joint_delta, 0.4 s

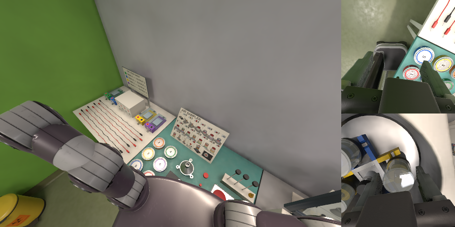R joints 90 52 13 88 0 28 -142, 58 -629 963, 0 0 -100, 78 -62 0, 68. L joints 82 12 29 117 0 21 -2, 101 483 1068, 0 1 -100, 98 -18 0, 94. Torso joints 852. Base. Camera 16 20 1728, 66 18 -73, 26 -97 0

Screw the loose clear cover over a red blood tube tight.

R499500503496496504262482 B500500500
